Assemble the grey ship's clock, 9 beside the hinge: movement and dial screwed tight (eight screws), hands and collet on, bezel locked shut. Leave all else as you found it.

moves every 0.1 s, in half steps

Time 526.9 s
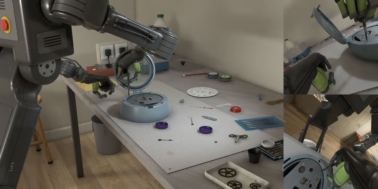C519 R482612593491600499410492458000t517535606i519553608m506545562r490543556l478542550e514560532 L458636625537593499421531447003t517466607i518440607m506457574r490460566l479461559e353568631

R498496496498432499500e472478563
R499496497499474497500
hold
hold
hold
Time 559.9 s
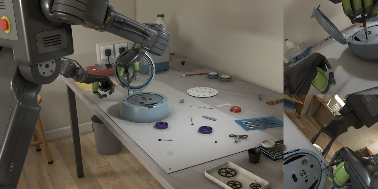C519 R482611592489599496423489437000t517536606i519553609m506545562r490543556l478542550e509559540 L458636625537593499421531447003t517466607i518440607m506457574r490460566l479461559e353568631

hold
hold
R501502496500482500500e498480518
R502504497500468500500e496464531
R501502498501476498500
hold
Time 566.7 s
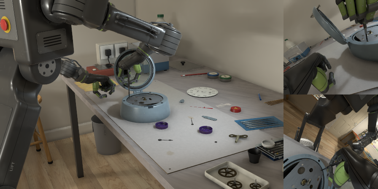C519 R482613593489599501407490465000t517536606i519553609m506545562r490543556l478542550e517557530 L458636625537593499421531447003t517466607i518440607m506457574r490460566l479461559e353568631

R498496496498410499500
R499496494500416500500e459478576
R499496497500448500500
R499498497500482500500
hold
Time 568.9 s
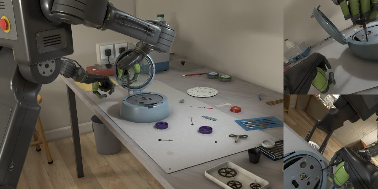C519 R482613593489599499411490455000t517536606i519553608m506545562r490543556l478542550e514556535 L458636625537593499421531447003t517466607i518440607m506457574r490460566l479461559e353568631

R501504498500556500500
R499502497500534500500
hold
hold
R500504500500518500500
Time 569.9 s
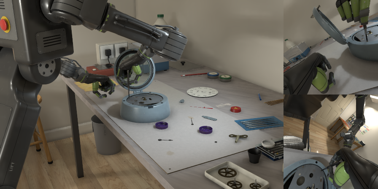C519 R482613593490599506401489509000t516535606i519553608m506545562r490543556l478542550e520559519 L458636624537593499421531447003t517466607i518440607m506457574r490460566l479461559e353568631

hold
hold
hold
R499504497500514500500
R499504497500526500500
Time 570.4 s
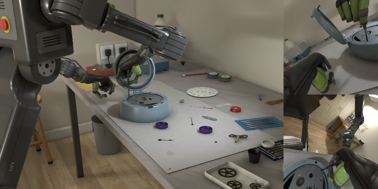C519 R482613593490599506401489513000t516536606i519553608m506545562r490543556l478542550e520559518 L458636625537593499421531447003t517466607i518440607m506457574r490460566l479461559e353568631

R499504497500528500500
R501504498500528500500
R500504500500518500500e506496484
Rt506520489
hold
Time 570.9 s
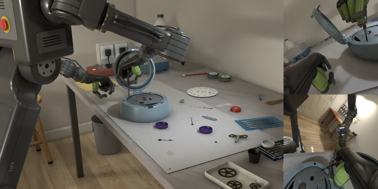C519 R482613593491599507405489531000t515535606i519553608m506545562r490543556l478542550e522558513 L458636625537593499421531447003t517466607i518440607m506457574r490460566l479461559e353568631

hold
R499504497500524500500
R499504497500542500500
R499504497500532500500
hold
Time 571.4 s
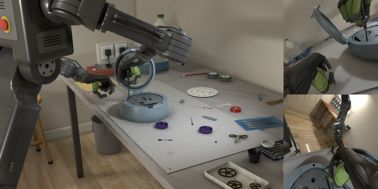C519 R482613594493599509413490549000t515535606i519552608m506545562r490543556l478542550e523558508 L458636625537593499421531447003t517466607i518440607m506457574r490460566l479461559e353568631

hold
hold
R497502498500472500500
R498500496500446500500
R497498498502444501500
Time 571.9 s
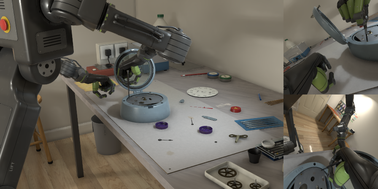C519 R482613593492599507406490532000t516535606i519552608m506545562r490543556l478542550e522558513 L458636625537593499421531447003t517466607i518440607m506457574r490460566l479461559e353568631

R497496498502452501500
R497492498500472500500
R497488498t504519489i504483487
R499490497t502514493i503487491m500501499r500500499
R501494498500500500500t502511494i503489492
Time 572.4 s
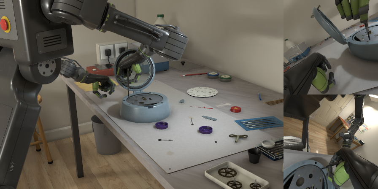C519 R482612593490599505401489510000t519536606i519553608m506545562r490543556l478542550e520558519 L458636625537593499421531447003t517466607i518440607m506457574r490460566l479461559e353568631

hold
Rm500500501
hold
hold
R497498498t501513494i503488492
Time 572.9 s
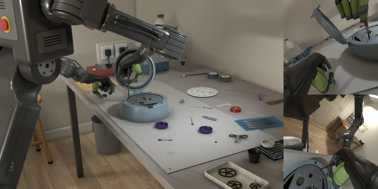C519 R482612593490599505401489510000t519536606i519552608m506545562r490543555l478542550e520558519 L458636625537593499421531447003t517466607i518440607m506457574r490460566l479461559e353568631

R496496499t501513493i503487491
hold
R500498500t501514493
Rt501514492i503486490
hold
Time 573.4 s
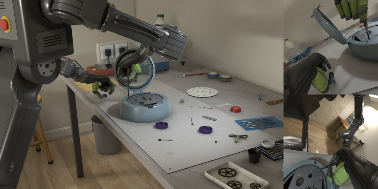C519 R482612593490599505401489510000t519536606i519552608m506545562r490543555l478542550e520558519 L458636625537593499421531447003t517466607i518440607m506457574r490460566l479461559e353568631

Rt501513493i503487491
hold
Rt501512494i503488492
hold
hold
Rt500512494
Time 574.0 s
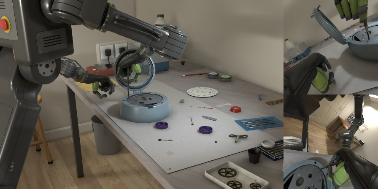C519 R482612593490599505401489510000t519536607i519552608m506545563r490543555l478542550e520558519 L458636625537593499421531447003t517466607i518440607m506457574r490460566l479461559e353568631

hold
hold
R501488484508528496500e519490450 L518498483500522500500
R502480468514556493500 L536498471500540500500
R507484461511568495500 L527496477500530500500
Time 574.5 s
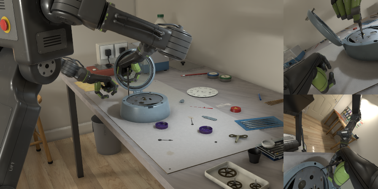C519 R482610591495599512405492530000t519536607i519552608m506545563r490543555l478542550e524556508 L462636622537593494414531460003t517466607i518440607m506457574r490460566l479461559e356566633

R509494465504572498500 L509496489
R508498469500572500500 L499498497500502500500
R507498471499572502500
R507498471500570500500
R507498471500570500500
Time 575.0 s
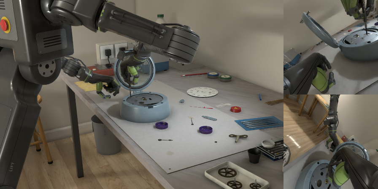C519 R486609582505599513444492582000t519536607i519552608m506545563r490543555l478542550e525553488 L463636620536593492412531464003t517466607i518440607m506457574r490460566l479461559e358565633

R507498471500572500500
R509500472500570500500
R508502477501560498500
R507508483501546498500
R504506491501526498500
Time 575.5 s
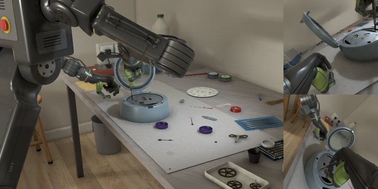C519 R488610575511599510497491600000t519536607i519552608m506545563r490543555l478542550e520561479 L463636620536593492412531464003t517466607i518440607m506457574r490460566l479461559e358565633

hold
hold
Rt500513493i503487491
hold
hold
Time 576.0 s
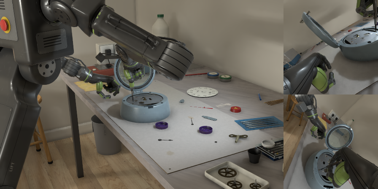C519 R488611575512599509501490600000t518536607i519553608m506545563r490543555l478542550e519562479 L463636620536593492412531464003t517466607i518440607m506457574r490460566l479461559e358565633

hold
L497498501
hold
hold
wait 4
R496504499
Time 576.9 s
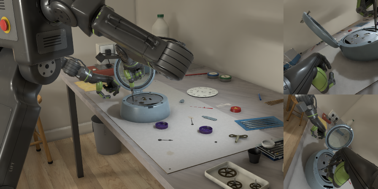C519 R488611575512599509501490600000t518536606i519553608m506545563r490543555l478542550e519562479 L463636620536593492412531464003t517466607i518440607m506457574r490460566l479461559e358565633

R494508498
R494506498
hold
hold
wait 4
R500498500
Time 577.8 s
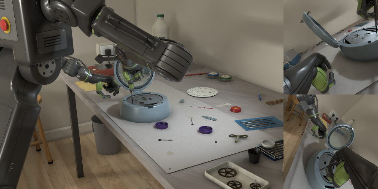C519 R488612575512599509501490600000t518536606i519553608m506545563r490543555l478542550e518563479 L463636620536593492412531464003t517466607i518440607m506457574r490460566l479461559e358565633

R501500498500502500500
R501502498500510500500
R498502499500520500500
R498502499500538500500
R498502499500556500500
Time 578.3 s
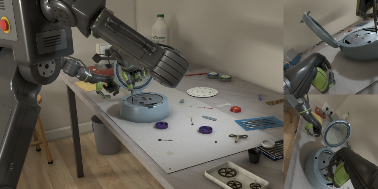C519 R488612575513599507522490597000t517536606i519553608m506545563r490543555l478542550e516567481 L463636620536593492412531464003t517466607i518440607m506457574r490460566l479461559e358565633

R498502499498570499500
R497502498498580499500e447574565
R498500496498584499500
R498500496498580499500
R497500498498550499500
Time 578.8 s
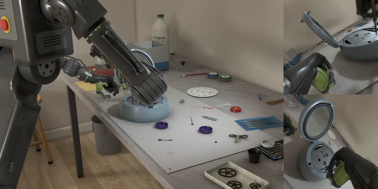C519 R488612575514599497579491560000t517536606i519553608m506545563r490543555l478542550e502585497 L463636621536593492412531464003t517466607i518440607m506457574r490460566l479461559e358565633

R497500498500520500500
hold
hold
R499494494503500499500
R499490494506492502500
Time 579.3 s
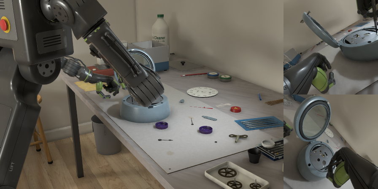C519 R488612574514599498581490557000t517536606i519553608m506545563r490543555l478542550e500587499 L463636621536593492412531464003t517466607i518440607m506457574r490460566l479461559e358565633

R501490498505456503500
R503492499502416501500e573426423
R503494499502398501500e580402416
R500498500501396503500
R497498501501400503500
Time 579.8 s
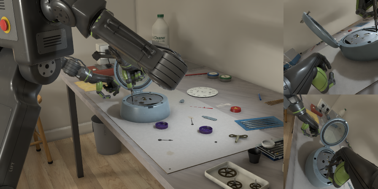C519 R488611575510599507516491598000t517536606i519553608m506545563r490543555l478542550e515569481 L463636620536593492412531464003t517466607i518440607m506457574r490460566l479461559e358565633

R497496501502406501500
R499494502503416502500
R499494502503426502500e534432511
R501496503502432501500
R502496501502436501500
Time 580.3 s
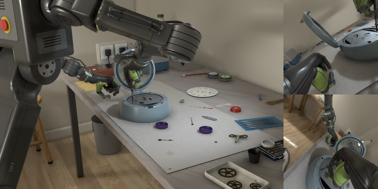C519 R488611575502599512447491584000t517536606i519553608m506545563r490543555l478542550e525550480 L463636620536593492412531464003t517466607i518440607m506457574r490460566l479461559e358565633

R499496502501434503500
R497498501500432500500
R494496501502424501500
R494496501502410501500
R494496501502400501500
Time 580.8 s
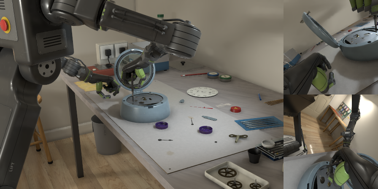C519 R487611576493599511404490527000t517536606i519553608m506545563r490543555l478542550e526551493 L463636620536593492412531464003t517466607i518440607m506457574r490460566l479461559e358565634

R494496498500396500500
R494496498500394500500e487504609
R495498497498394499500
R498498496498414499500e483486590
R498498496498456499500
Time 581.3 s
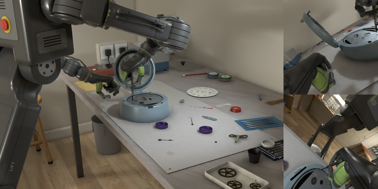C519 R486611575487599501417489445000t517536606i519553608m506545563r490543555l478542550e523551519 L463636621536593492412531464003t517466607i518440607m506457574r490460566l479461559e357565633

R499498497
L499496497
hold
hold
hold
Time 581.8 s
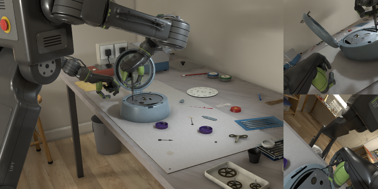C519 R486611575487599501418490443000t517536606i519553608m506545563r490543555l478542550e523551521 L463636621536593492412531464003t517466607i518440607m506457574r490460566l479461559e357565633

hold
hold
hold
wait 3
R499504497500474500500
R499508497500452500500
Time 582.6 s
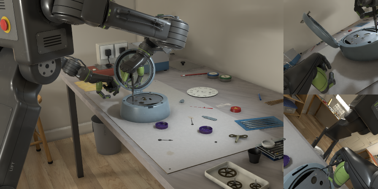C519 R486612575487599499426489433000t517536606i519553608m506545563r490543555l478542550e522551523 L463636620536593492412531464003t517466607i518440607m506457574r490460566l479461559e357565633

R496504499500464500500
hold
hold
hold
hold
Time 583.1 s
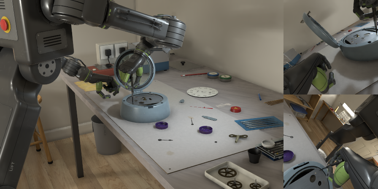C519 R486612575487599497434490426000t517536606i519553608m506545563r490543555l478542550e520551527 L463636620536593492412531464003t517466607i518440607m506457574r490460566l479461559e357565633

hold
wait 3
R501500498
R501502498500508500500
R498502499500522500500
R498500499501546498500
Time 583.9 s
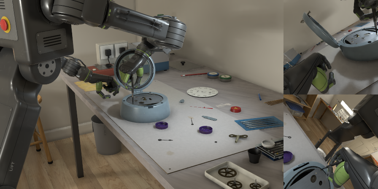C519 R486613575487599498428489431000t517536606i519553608m506545563r490543555l478542550e521552525 L463636621536593492412531464003t517466607i518440607m506457574r490460566l479461559e357565633

R501500498501568498500e521500440
R504500498502584501500
R503500499502596501500
R501500498500600500500e516494397
R501500498500600500500t501513492i503488492
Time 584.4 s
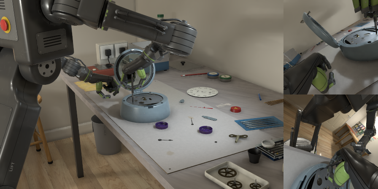C519 R487613575491599508400490503000t517536606i519553608m506545563r490543555l478542550e526551503 L463636620536593492412531464003t517466607i518440607m506457574r490460566l479461559e357565634

R501500498500598500500
R502500497500596500500
R502500497501586498500
R499498497503572499500
R497498498502566501500e486516460
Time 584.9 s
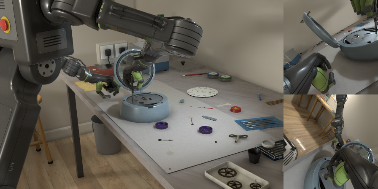C519 R488613575500599512434491575000t517536606i519553608m506545563r490543555l478542550e526548484 L463636620536593492412531464003t517466607i518440607m506457574r490460566l479461559e358565633

R494498498500568500500e474546459
R497498498500570500500e467560466
R499500497500574500500
R498500499499586497500
R498498499499596497500
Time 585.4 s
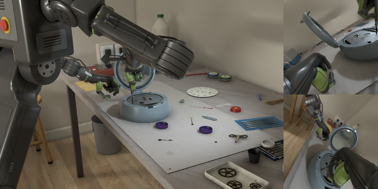C519 R488613575507599510496490599000t517536606i519553608m506545563r490543555l478542550e518563477 L463635620536593492412531464003t517466607i518440607m506457574r490460566l479461559e358565634

R498498499501600498500
R498498499501602498500
R498498499498602499500
R497498498498592499500e423576586
R495498497497554498500
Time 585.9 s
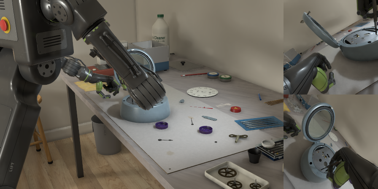C519 R488613574512599502577489563000t517536606i519553609m506545563r490543555l478542550e499588493 L463636621536593492412531464003t517466607i518440607m506457574r490460566l479461559e358565634

hold
R498500499498502499500
hold
R499498497
R499492497499500502500
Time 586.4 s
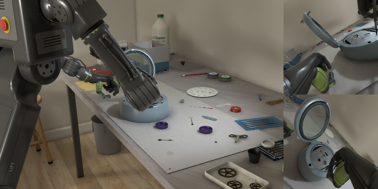C519 R488612574513599500581489557000t517536606i519553609m506545563r490543555l478542550e497589496 L463636620536593492412531464003t517466607i518440607m506457574r490460566l479461559e358565634

R503488499499490504500
R502490501499452504500
R502494501499412502500
R501496498500394500500e584402417
R501496498502392501500
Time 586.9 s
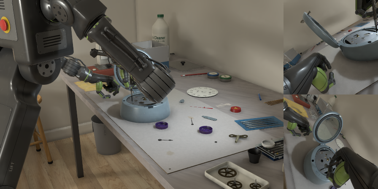C519 R488611575511599504540492591000t517536606i519553609m506545563r490543555l478542550e510576483 L463636620536593492412531464003t517466607i518440607m506457574r490460566l479461559e358565634

R498498499502400504500
R497498501502408504500
R499496502502416501500e542424502
R499496502502424501500e540428519
R499496502502430501500e535438531
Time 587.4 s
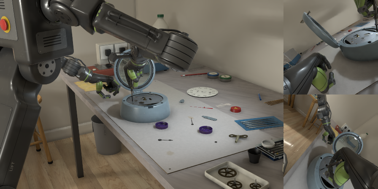C519 R487611575503599510459492591000t517536606i519553609m506545563r490543555l478542550e523554479 L463636621536593492412531464003t517466607i518440607m506457574r490460566l479461559e358565633

R500498500502430501500
R500498500501428503500
R496496502501426503500
R493496500500414500500
R493498500500400500500
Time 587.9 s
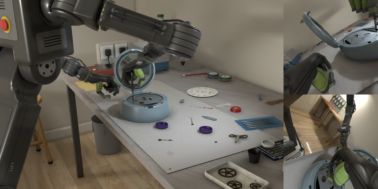C519 R487611576496599509410492542000t517536606i519553609m506545563r490543555l478542550e526551492 L463636620536593492412531464003t517466607i518440607m506457574r490460566l479461559e358565633

R494498498502394501500
R494498498500392500500e488506608
R495498497500392500500
R495498497498392499500
R495498497498424499500
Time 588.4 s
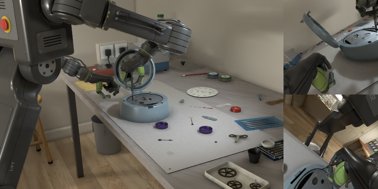C519 R486611575488599502416491447000t517536606i519553609m506545563r490543555l478542550e522553519 L463636621536593492412531464003t517466607i518440607m506457574r490460566l479461559e358565633

R498498499499468497500
R501500496
hold
R499498497500500500500
hold
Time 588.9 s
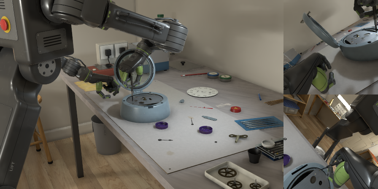C519 R486611575489599500424492436000t517536606i519553609m506545563r490543555l478542550e521553523 L463636620536593492412531464003t517466607i518440607m506457574r490460566l479461559e357565633

hold
hold
hold
hold
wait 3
R501502498500494500500
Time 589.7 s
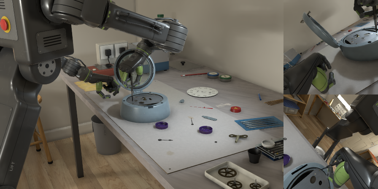C519 R486611575489599500424491435000t517536606i519553609m506545563r490543555l478542550e521553523 L463636621536593492412531464003t517466607i518440607m506457574r490460566l479461559e357565633

R502506497500488500500e497498512
R499504497500490500500
hold
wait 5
R499500497
R499502497
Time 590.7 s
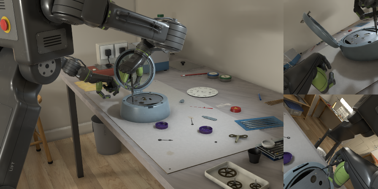C519 R486612575489599499428491431000t517536606i519553609m506545563r490543555l478542550e521553525 L463636621536593492412531464003t517466607i518440607m506457574r490460566l479461559e357565633

R499504497500508500500
R500502500500522500500
R501502498500544500500
R500500500501566498500e517502442
R501500498501584498500
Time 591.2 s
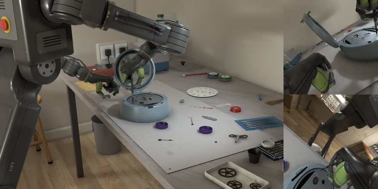C519 R486613575490599502410492456000t517536606i519553609m506545563r490543555l478542550e523554517 L463636621536593492412531464003t517466607i518440607m506457574r490460566l479461559e357565633

R501500498500594500500
R503500499500598500500e514494403
R503500499500598500500
R501498498502594501500
R501498498502592501500
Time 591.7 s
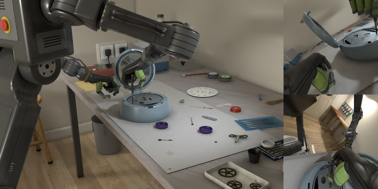C519 R487613576496599509409492542000t517536606i519553608m506545563r490543555l478542550e526552492 L463636620536593492412531464003t517466607i518440607m506457574r490460566l479461559e357565634

R501500498500584500500
R498498499500578500500
R497498498500574500500e481524456
R497498498502574501500e464558457
R498498496501576498500
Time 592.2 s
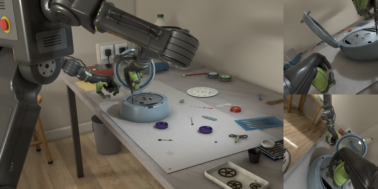C519 R487613576502599510461492592000t517536606i519553609m506545563r490543555l478542550e522556479 L463636621536593492412531464003t517466607i518440607m506457574r490460566l479461559e358565634

R499498497499582497500
R500498500501592498500
R500498500501600498500
R499498497500600500500
R498498496498598499500
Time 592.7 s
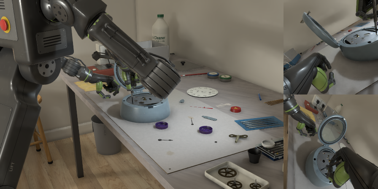C519 R488613575509599506543491590000t517536606i519553609m506545563r490543555l478542550e508577482 L463636620536593492412531464003t517466607i518440607m506457574r490460566l479461559e358565633

R497498498498598499500
R495498497498574499500
R495500497497534498500
hold
hold
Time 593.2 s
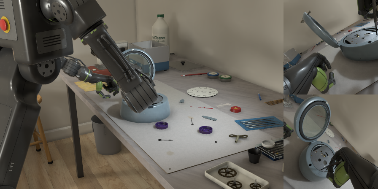C519 R488613574511599500582491557000t517536606i519553609m506545563r490543555l478542550e495590495 L463636621536593492412531464003t517466607i518440607m506457574r490460566l479461559e358565634

R499498497
hold
R498496499500500500500
R498492499
R501488498502490501500
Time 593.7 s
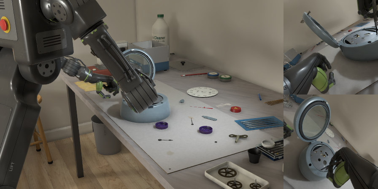C519 R488612574511599499582491557000t517536606i519553609m506545563r490543555l478542550e495590495 L463636621536593492412531464003t517466607i518440607m506457574r490460566l479461559e358565633

R503490499502450501500
R502494501502412501500
R501496498501396503500
R498496499501394503500e582392435
R497496501502400501500
